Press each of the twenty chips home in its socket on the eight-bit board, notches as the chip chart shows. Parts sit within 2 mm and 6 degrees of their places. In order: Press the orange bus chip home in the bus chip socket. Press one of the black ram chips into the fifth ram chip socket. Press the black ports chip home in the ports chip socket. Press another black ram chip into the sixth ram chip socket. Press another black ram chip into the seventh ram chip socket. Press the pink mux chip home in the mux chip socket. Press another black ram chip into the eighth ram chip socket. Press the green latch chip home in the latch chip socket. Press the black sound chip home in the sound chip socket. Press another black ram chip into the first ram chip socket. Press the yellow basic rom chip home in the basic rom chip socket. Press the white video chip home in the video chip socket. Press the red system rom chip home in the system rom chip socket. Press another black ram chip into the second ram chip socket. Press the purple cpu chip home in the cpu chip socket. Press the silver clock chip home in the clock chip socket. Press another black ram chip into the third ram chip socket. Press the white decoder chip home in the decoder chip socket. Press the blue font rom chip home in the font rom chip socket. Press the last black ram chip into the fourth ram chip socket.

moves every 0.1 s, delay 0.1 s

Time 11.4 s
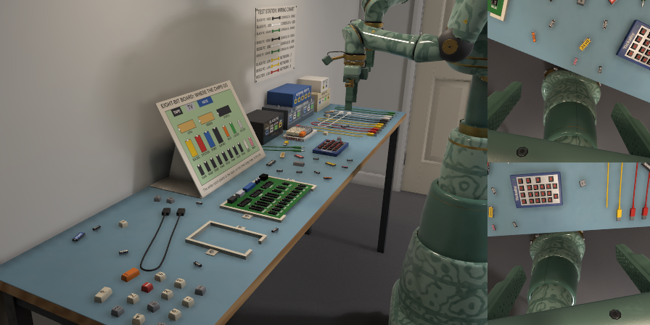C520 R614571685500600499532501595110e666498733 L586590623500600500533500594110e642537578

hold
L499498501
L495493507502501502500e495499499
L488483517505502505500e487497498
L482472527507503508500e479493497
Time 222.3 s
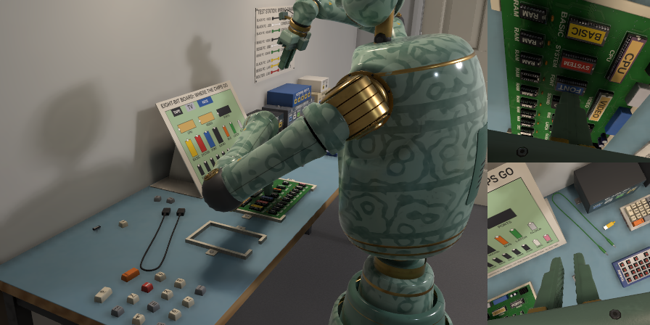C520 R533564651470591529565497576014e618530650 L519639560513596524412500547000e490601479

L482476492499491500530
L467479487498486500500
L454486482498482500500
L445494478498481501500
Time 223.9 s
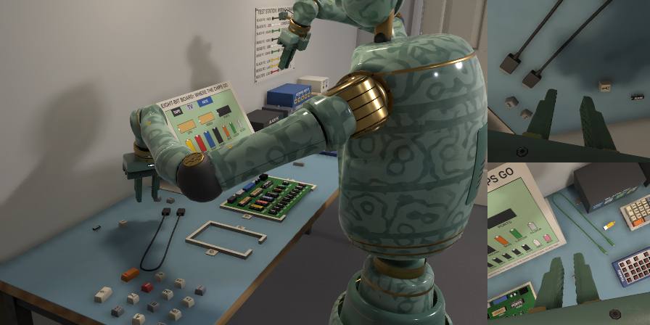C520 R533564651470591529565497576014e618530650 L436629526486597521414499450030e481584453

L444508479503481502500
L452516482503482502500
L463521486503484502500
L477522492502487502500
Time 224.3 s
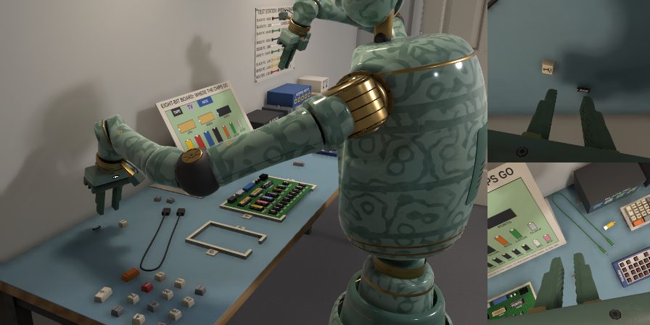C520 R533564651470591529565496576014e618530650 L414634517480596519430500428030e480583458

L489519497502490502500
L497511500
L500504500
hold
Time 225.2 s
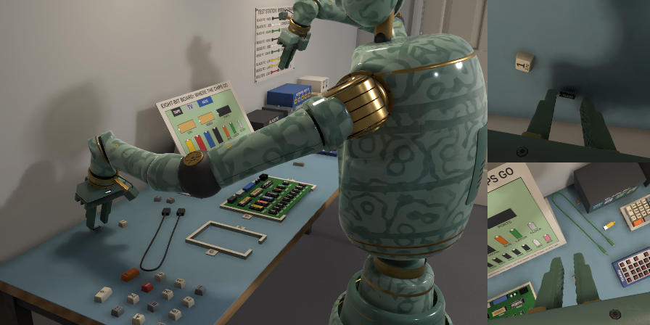C520 R533564651470591529565496576014e618530650 L409642516475595519439500421030e480585462

L499506502
hold
hold
hold
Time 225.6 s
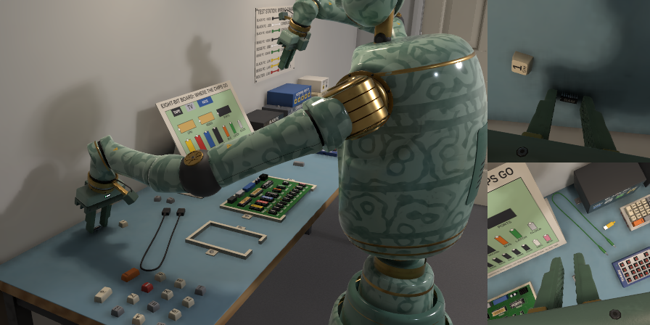C520 R533564651470591529565496576014e618530650 L408644517475595519439500421030e480586465

L500499500500499500470
hold
L500499500500500500500
L501500499
hold
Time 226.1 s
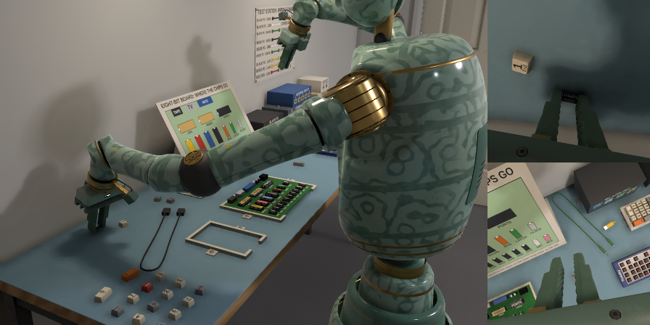C520 R533564651470591529565496576014e618530650 L408644517475595519440500420019e480586465

hold
hold
L500493500
L501485500500499500500
L508475502500495499500
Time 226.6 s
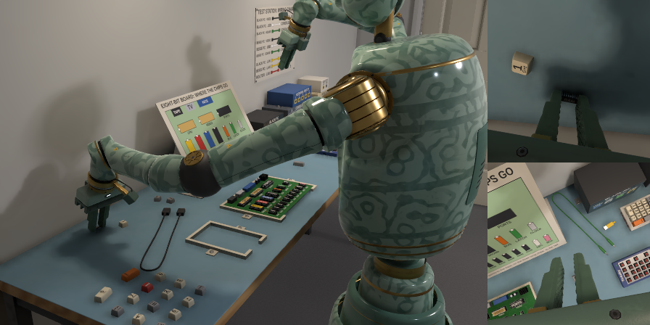C520 R533564651470591529565496576014e618530650 L408644517475595519439500420019e480586464

L517470504500489497500
L534472509500483496500
L548478512499478495500
L559487515499476495500
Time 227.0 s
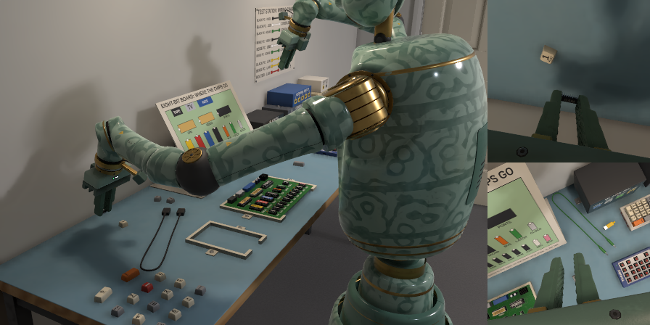C520 R533564651470591529565496576014e618530650 L415633519475596515452502413019e480583459

L565494518499476495500
L567499518499476495500
L568500519499475496500
L567500519499475496500
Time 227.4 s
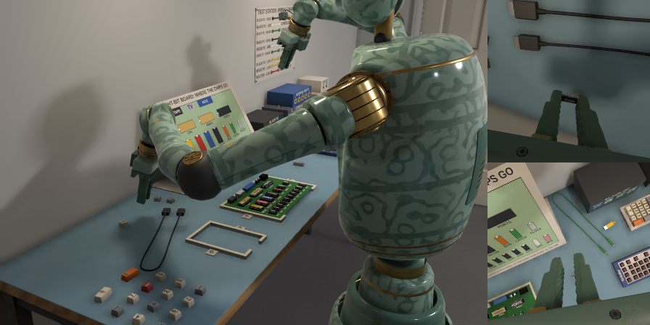C520 R533564651470591529565496576014e618530650 L440629526477597506484502401019e481584456

L567501519498475497500
L567501519498475498500
L568500519498475498500
L567500518498476499500
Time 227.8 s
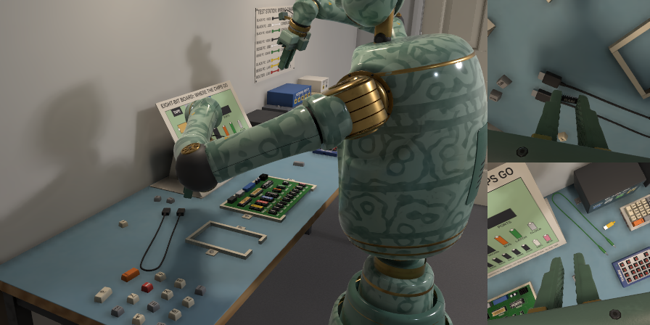C520 R533564651470591529565496576014e618530650 L467629534479598496520501402019e479582464

L568500518498476499500
L569500519498475500500
L568500519498475501500
L567502518498475501500
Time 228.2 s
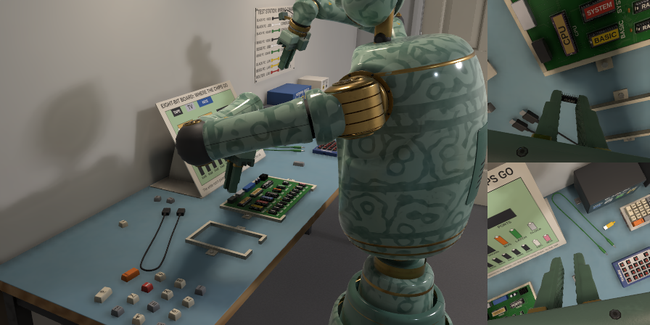C520 R533564651470591529565496576014e618530650 L495629542481597487552499415019e477574483

L565505517498476502500
L558511515498477502500e524496551
L547517512498480502500
L531521507498483502500
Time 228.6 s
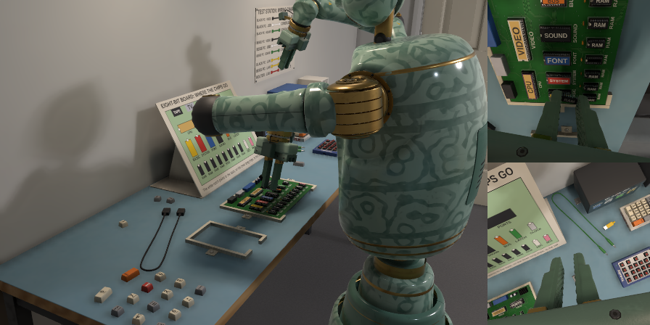C520 R533564651470591529565496576014e618530650 L520632550483596478578499437019e484568506

L515519503499488502500
L506512500500493501500
hold
hold
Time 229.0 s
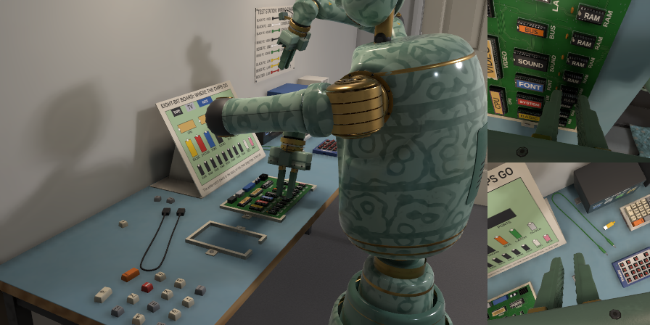C520 R533564651470591529565496576014e618530650 L528639552485595473588500453019e490571514

hold
L499502499
L497504498
L498504498
L499503499
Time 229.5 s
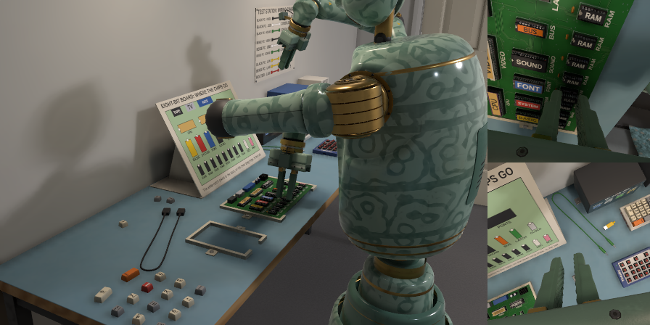C520 R533564651470591529565497576014e618530650 L528640552485595473588500453019e490572513

L500503500
L500503500
L501502500
hold
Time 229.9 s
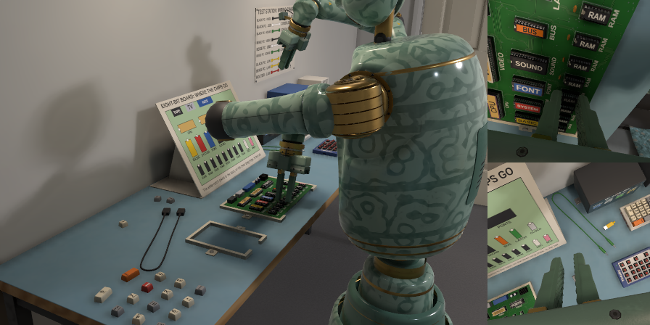C520 R533564651470591529565497576014e618530650 L528641551485595473588500453019e490573513

hold
hold
L500503500
L500507500
L500510499
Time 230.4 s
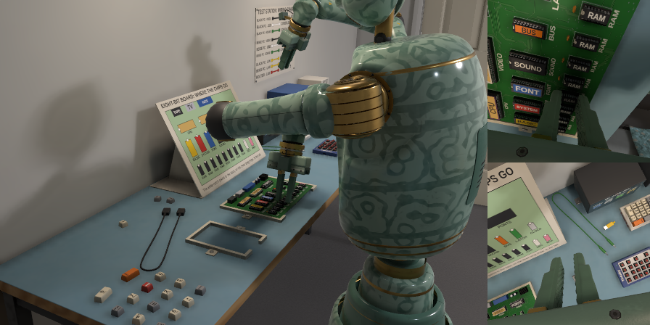C520 R533564651470591529565496576014e618530650 L528642551485595473588500453019e490573513

L500512499
L500512500
hold
hold
R499500501500500500540 L500506499
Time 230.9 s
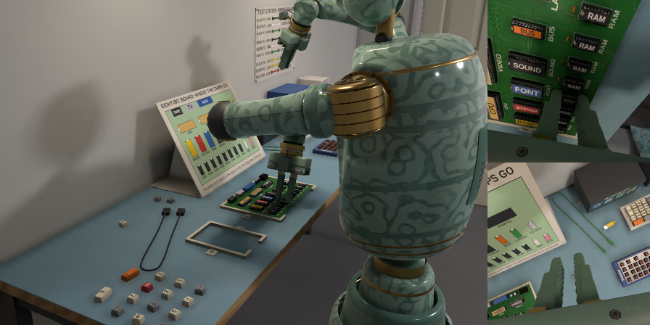C520 R533564650470591529565496576014e618530650 L528642551484595472588501453019e490573514

R499500501500500500540 L500502499501499499510e498506495
R500499500500500500540 L500501499501499499507
R501498499500500501540 L501500499
R501498499500500501540
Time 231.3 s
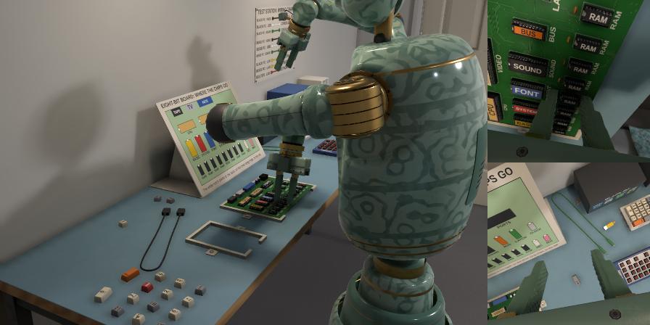C520 R533565651470591529565496576054e618530650 L528643551485595472589500454026e490575513

R500500500500500500526 L501498500
L500493500
L500485500
L500476500503495500500
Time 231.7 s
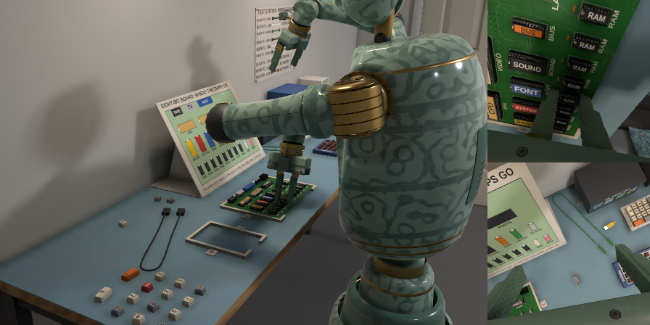C520 R533564651470591529565497576110e619530650 L528641551485595473589500454026e490574513

L500469499506489500540
L498460497509482500540
L497454495511478499540e484465480
L496448493512476498540e483463474
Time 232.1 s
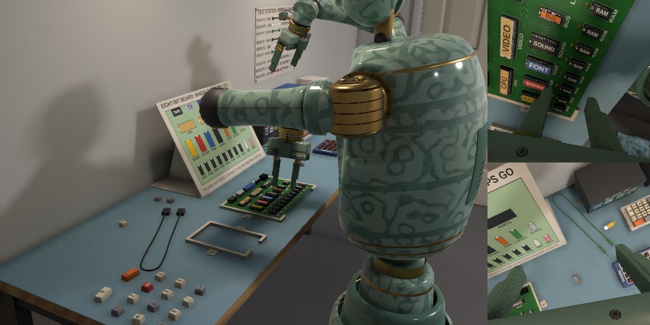C520 R533564651470591529565497576110e619530650 L527629551489597479594504467056e486563510

L495447492511475498540e485462471
L495452492510477497515
L496458493509479497500
L498468495507483497500
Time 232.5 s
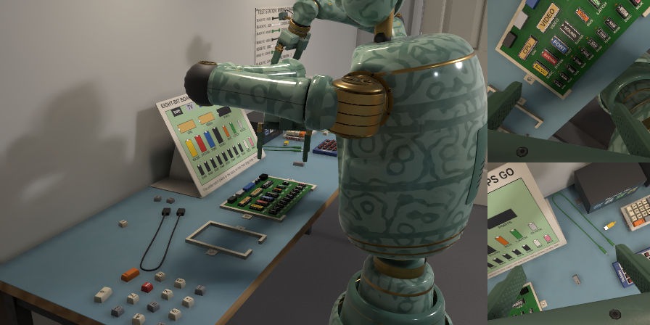C520 R533564651470591529565497576110e619530650 L526608548496600493600504502110e480547499

L498478497504487497500
L499489498502493498500
hold
hold
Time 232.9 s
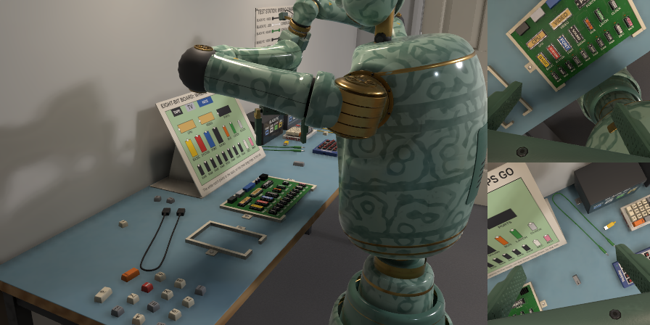C520 R533564651470591529565497576110e619530650 L525598547500600500598500521110e478540491

hold
hold
hold
hold
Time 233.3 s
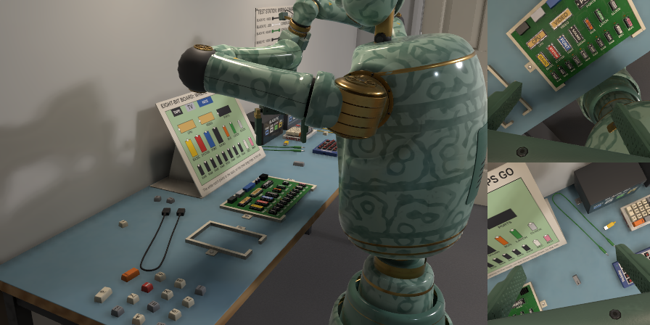C520 R533564651470591529565497576110e619530650 L525598547500600500598500521110e478540491

hold
hold
hold
hold
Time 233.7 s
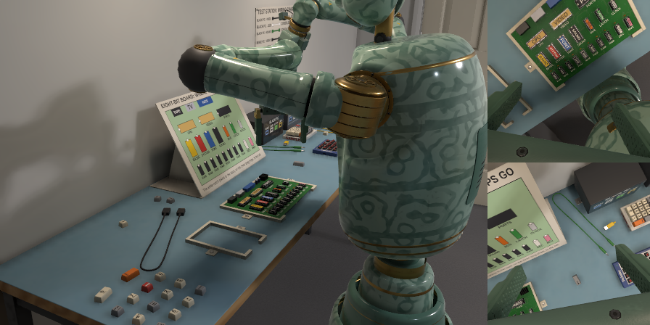C520 R533564651470591529565497576110e619530650 L525598547500600500598500521110e478540491

done
